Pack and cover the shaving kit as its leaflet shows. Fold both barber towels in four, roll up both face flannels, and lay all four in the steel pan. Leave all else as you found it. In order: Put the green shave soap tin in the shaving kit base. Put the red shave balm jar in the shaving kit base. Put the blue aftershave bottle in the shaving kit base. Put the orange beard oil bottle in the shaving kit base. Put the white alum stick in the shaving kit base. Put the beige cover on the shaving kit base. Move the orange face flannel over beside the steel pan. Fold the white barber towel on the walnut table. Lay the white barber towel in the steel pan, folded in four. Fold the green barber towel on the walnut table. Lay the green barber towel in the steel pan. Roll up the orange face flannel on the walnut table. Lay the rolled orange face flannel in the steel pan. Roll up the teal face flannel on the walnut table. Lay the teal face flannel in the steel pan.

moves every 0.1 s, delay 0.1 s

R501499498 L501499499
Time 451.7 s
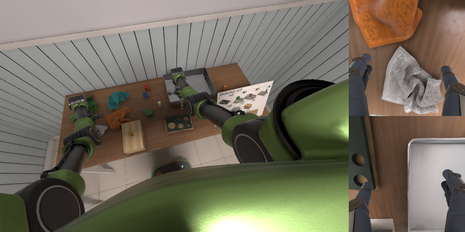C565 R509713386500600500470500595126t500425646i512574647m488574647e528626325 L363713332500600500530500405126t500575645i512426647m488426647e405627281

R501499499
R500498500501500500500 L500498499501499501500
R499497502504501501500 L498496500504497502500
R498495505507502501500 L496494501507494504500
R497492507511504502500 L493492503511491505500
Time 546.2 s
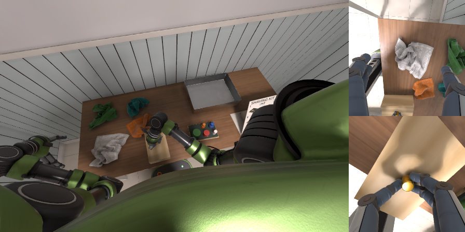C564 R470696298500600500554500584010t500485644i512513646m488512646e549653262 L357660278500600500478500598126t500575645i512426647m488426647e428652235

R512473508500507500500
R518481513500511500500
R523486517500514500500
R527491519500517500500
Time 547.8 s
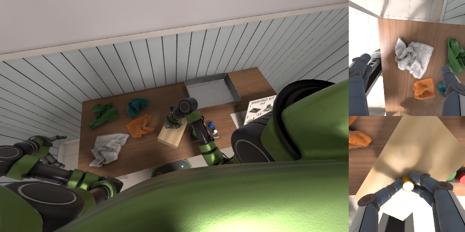C564 R501685322500600500596500528010t500485644i512513647m488511646e553652252 L357660278500600500478500598126t500575645i512426647m488426647e428652235

R532496516500519500500
R533497513500519500500t500526486i500474487
R534498511501519500500
R535498509501519499500
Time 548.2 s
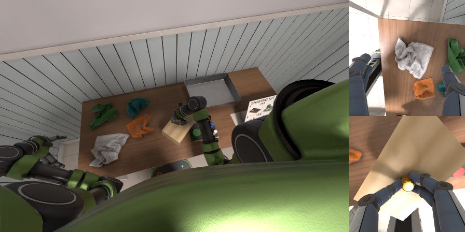C564 R509685327499600500599501510010t500485644i512513646m488511646e552652250 L357660278500600500478500598126t500575645i512426647m488426647e428652235

R536499508500519499500
R536498508500519500500
R536499508500519500500
R536499508500519500500
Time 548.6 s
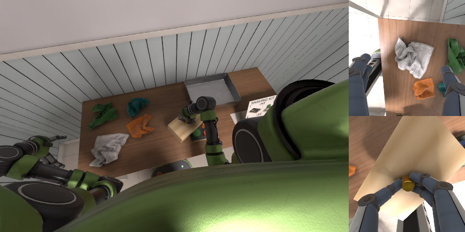C564 R520684330499600500599501490010t500485644i512513646m488511646e550652246 L357660278500600500478500598126t500575645i512426647m488426647e428652235

R536499508500519499500
R536499508501519499500
R536499507501519499500
R536499506500518499500
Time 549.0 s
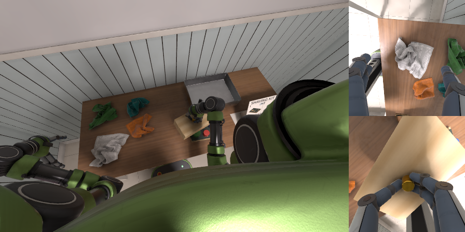C564 R531685332499600500595501469010t500485644i512513646m488511646e548651244 L357660278500600500478500598126t500575645i512426647m488426647e428652235

R536499504500518500500
R538501499500517500500
R539503492500516500500
R538504484500514499500
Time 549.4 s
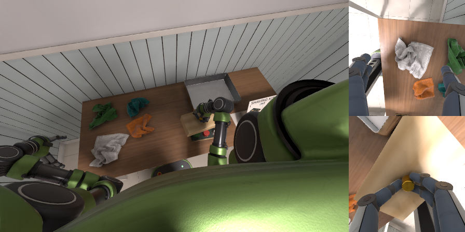C564 R543685334499600500587501451010t500485644i512513646m488511646e544651243 L357660278500600500478500598126t500575645i512426647m488426647e428652235

R534505480500511499500
R526504482500508499500
R517503487
R509501492
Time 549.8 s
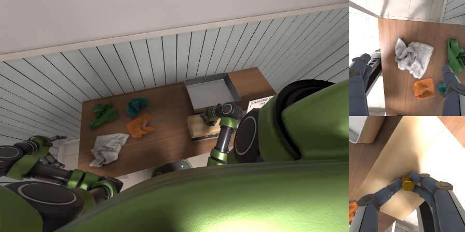C564 R553687328499600500581500441010t500485644i512513646m488511646e538650239 L357660278500600500478500598126t500575645i512426647m488426647e428652235

hold
R502499498
hold
Rt500526487i500474486m500477488
hold
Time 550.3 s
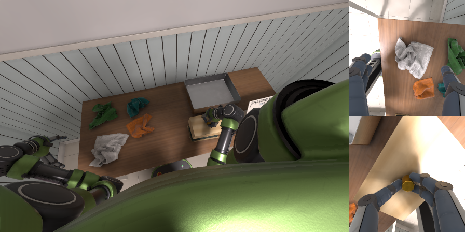C564 R554687327500600500580500441010t500485644i512513646m488511646e538650238 L357660278500600500478500598126t500575645i512426647m488426647e428652235

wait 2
R501499499
R500500499500501499500
R500502499499501499500
R499503499498501498500
R499505499498501498500
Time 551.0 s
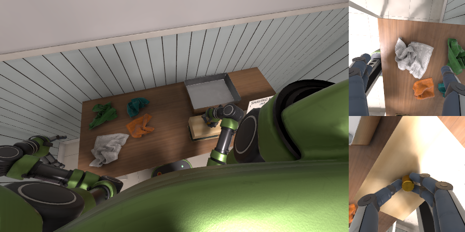C564 R554688327501600499580499440010t500485644i512513646m488511646e538650238 L357660278500600500478500598126t500575645i512426647m488426647e428652235

R499507499498501498500
R500510499499501498500
R500513499
R500516498
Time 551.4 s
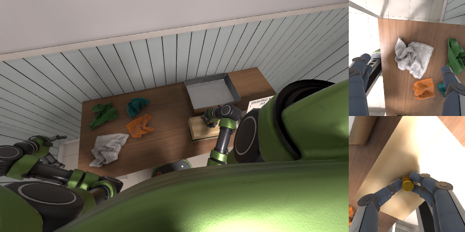C564 R554690327503600497579496439010t500485644i512513646m488511646e539650238 L357660278500600500478500598126t500575645i512426647m488426647e428652235

R500517499
R500517499
R501516499500500500500
R501514499
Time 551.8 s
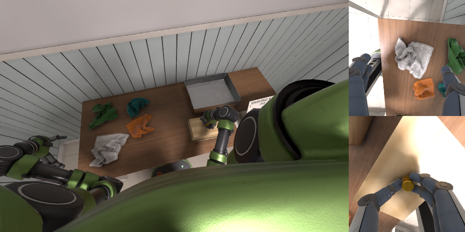C564 R553696327503600497579495439010t500485644i512513646m488511646e539649237 L357660278500600500478500598126t500575645i512426647m488426647e428652235

R501510499
R501506499
hold
hold
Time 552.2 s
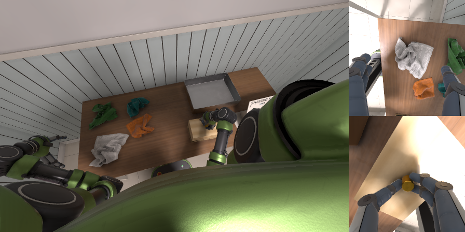C564 R553699327503600497579495439010t500485644i512513646m488511646e539649237 L357660278500600500478500598126t500575645i512426647m488426647e428652235

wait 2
R500499499
R500500499
hold
R501501499
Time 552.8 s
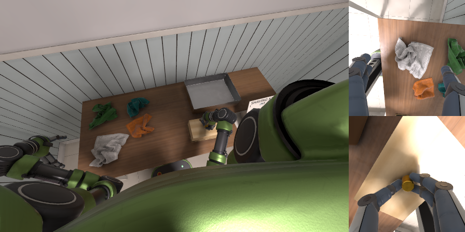C564 R553700327503600497579495439010t500485644i512513646m488511646e539649236 L357660278500600500478500598126t500575645i512426647m488426647e428652235

R501501499
R501502499
R501504499
R500505499
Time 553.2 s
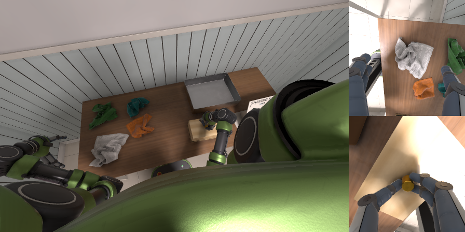C564 R553701327503600497579495439010t500485644i512513646m488511646e539649236 L357660278500600500478500598126t500575645i512426647m488426647e428652235

R500507499
R500507499
R501508499
R501507499
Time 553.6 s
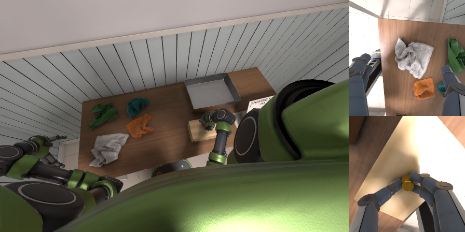C564 R553704327503600497579495439010t500485644i512513646m488511646e539649236 L357660278500600500478500598126t500575645i512426647m488426647e428652235

R501507500
R501507499
R501506499t500525488i500473486
R501504499
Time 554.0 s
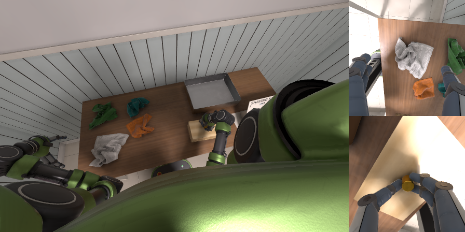C564 R553706327503600497579495439010t500485644i512513646m488511646e539649236 L357660278500600500478500598126t500575645i512426647m488426647e428652235

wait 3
Rt500519492i500479490m500482492
R501501499t500507498i500493498m500494498
Rt500499500i500501500m500501500
Rt500498500i500502500m500502500
R501501499t500497500i500503500m500503500
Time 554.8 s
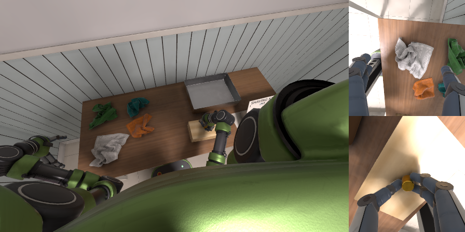C564 R553706327503600497579496439014t500483644i512516647m488514646e539649237 L357660278500600500478500598126t500575645i512426647m488426647e428652236

Rt500496500i500504500m500504500
Rt500488501i500511500m500513500
Rt500486501i500512499m500513499
Rt500485502i500508500m500509500
R500500499t500487501i500503500
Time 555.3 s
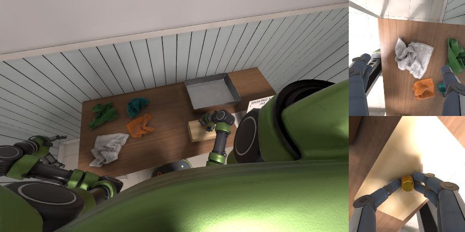C564 R554706327503600497579496439033t500475644i512525646m488525646e539649237 L357660278500600500478500598126t500575645i512426647m488426647e428652236

R500498499t500490501 L502500501500501500500
R500494499t500492501i500499500 L503501503500502500500t500498500i500501500m500501500
R500485500t500496501 L507502508500505500500t500489504i500509503m500509503
R499475501t500505500 L510503512500507500500t500495500i500505500m500505500
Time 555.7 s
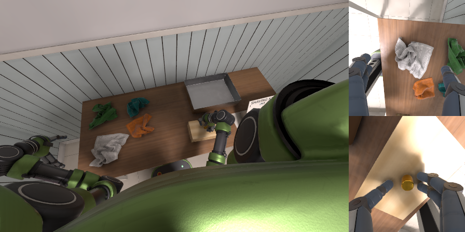C564 R553705327503600497579495439046t500464646i512527647m488527646e539649236 L357660279500600500479500598126t500574646i512427647m488427647e428652236

R496468505500499500500t500509500 L514505517500510500500t500497499
R491466509500498501500 L517506520500512500500t500500498i500501499m500501499
R484469517501497501500t500505500 L519507523500513500500t500498499i500503499m500503499
R477473523501495501500 L519508524501514500500t500496500i500509500m500509500
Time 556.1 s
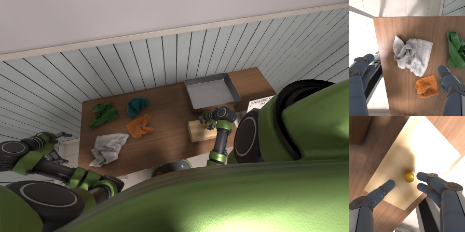C564 R552696329503600497580496440038t500471646i512526647m488527646e541650239 L361662284500600499490501599119t500569646i512432647m488432647e429652236

R472478528501494502500t500501500 L519508524501514500500t500496500i500504500m500504500
R468481531501494502500 L519507524501515500500t500491500i500508500m500508500
R466483532501494503500 L519507524500514500500t500491500i500504500m500504500
R464485530501494502500 L519507524500514500500t500492500i500509500m500509500
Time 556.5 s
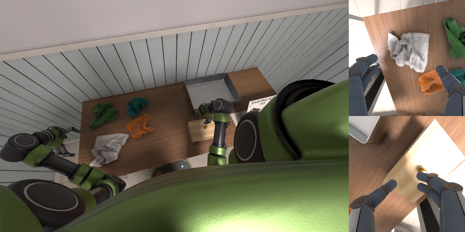C564 R544689337502600498583497444037t500472646i512526647m488527646e545651245 L366665291500600500503500600108t500563646i512439647m488439647e430652237

R461488525501494502500 L519508524500514500500t500497500i500502500m500502500
R457490519501495502500 L519507524501514500500t500489501i500509501m500509501
R454493514501496501500 L519507524501514500500t500496500i500503500m500503500
R452495511501497501500 L519507524501514500500t500492499i500509499m500509499
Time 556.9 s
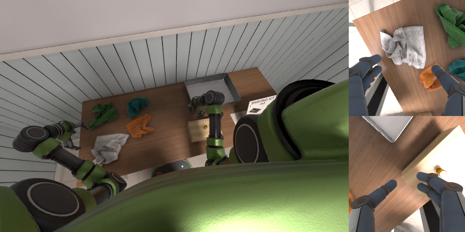C564 R532685345501600499586499450037t500473646i512526647m488527646e548653254 L372667299499600499518501598093t500555646i512445647m488445647e431652238

R451497509501497501500 L519508523501515499500t500501499i500499499m500499499
R450498509501497501500 L519508524500515499500t500491500i500506500m500506500
R449498508500497501500 L520508524500514499500t500496500i500504500m500504500
R449498508500497501500 L520508524500513500500t500489500i500512500m500512500
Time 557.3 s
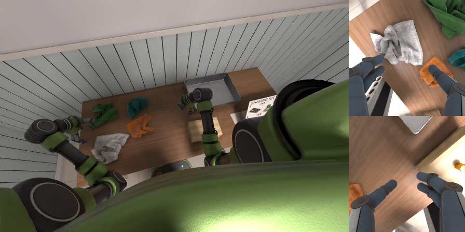C564 R515684350501600500588499453037t500473646i512526647m488527646e548653262 L378670308500600500535500593078t500547646i512452647m488452647e430652240

R449498507500497501500 L521508523501512500500t500496500i500510500m500510500
R450498507500497501500 L521508523501511500500t500495500i500505500m500505500
R450498507500497501500 L522508523501510500500t500495500i500505500m500505500
R450498508500497501500 L522508523500509500500t500494499i500504499m500504499
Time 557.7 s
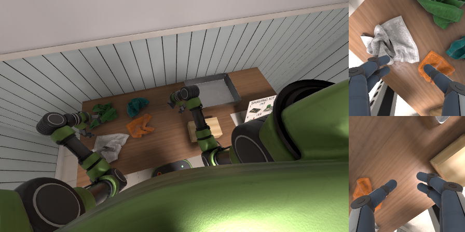C564 R499684352501600499590499456037t500473646i512526647m488527646e545653269 L385673315500600500547500588062t500540646i512461647m488461647e431652242

R450498508500497501500 L522508522500509500500t500499500i500501500m500501500
R450497508500497501500 L522509522500509500500t500495500i500505500m500505500
R449497508501497501500 L523509522501509500500t500497500i500502500m500502500
R449497507501497500500 L523509522501508500500t500489498i500508499m500508499
